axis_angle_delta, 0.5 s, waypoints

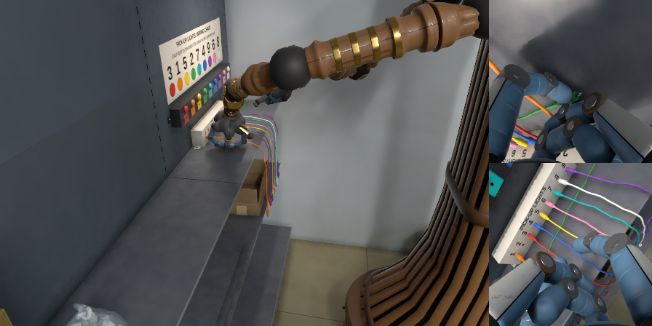R 709 -212 1140, 65 -33 -68, -67 18 -72, 0, tips 0 25 138, 20 -2 178, 0 -24 91, -19 -1 179. L 825 -68 992, 26 -24 -93, -22 93 -30, 0, tips 0 -29 136, 13 2 159, 0 24 87, -14 0 161. Base. Camera 399 1190 1641, 24 -84 -48, -97 -24 -5

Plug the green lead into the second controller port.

right position: -0.1 0.0 0.1; rotation: 0.43 0.23 0.87 0.5; thumb: 0.0 0.1 -0.2; index: 0.0 0.0 0.0; middle: 0.0 0.1 0.1; ring: 0.0 0.0 0.1
left position: 0.0 0.0 0.0; rotation: -0.19 -0.24 -0.95 0.9; thumb: 0.0 -0.4 -0.6; index: -0.2 0.2 -0.1; middle: 0.0 0.0 0.4; ring: 0.5 0.0 -0.4
base: 0.0 0.0 0.0
